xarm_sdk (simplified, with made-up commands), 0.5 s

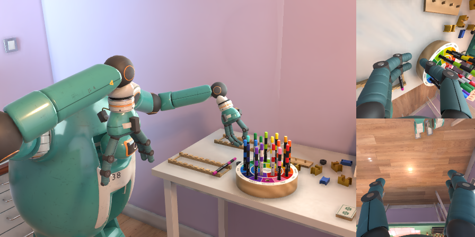R 303 -189 334, 0 0 -100, 18 98 0, 126, tips 0 -75 146, 12 74 147, -12 74 147. L 332 591 97, 48 -17 -86, 83 -24 51, 16, tips 0 17 145, 12 -16 146, -12 -16 146. Base. Camera 829 -924 764, -44 84 -33, 89 45 -5
right.set_servo_cartesian([302.6, -188.9, 334.2, -179.7, -0.1, 169.8])
right.set_gripper_position(850)
right.move_thumb(0.0, -74.9, 145.6)
right.move_index(11.5, 73.6, 146.7)
right.move_middle(-11.5, 73.6, 146.7)
left.set_servo_cartesian([331.8, 590.6, 97.5, 149.4, 1.5, 73.2])
left.set_gripper_position(105)
left.move_thumb(0.0, 17.0, 145.4)
left.move_index(11.5, -15.8, 146.4)
left.move_middle(-11.5, -15.6, 146.1)
base.move(0.0, 0.0, 0.0)

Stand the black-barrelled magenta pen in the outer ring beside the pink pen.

right.set_servo_cartesian([302.4, -189.0, 334.4, -179.6, -0.2, 169.9])
left.set_servo_cartesian([294.3, 579.4, 48.3, 157.3, 9.3, 75.0])
left.set_gripper_position(103)
left.move_thumb(0.0, 17.2, 145.5)
left.move_index(11.5, -15.4, 146.8)
left.move_middle(-11.5, -15.4, 146.0)
base.move(-0.1, 0.0, 0.0)
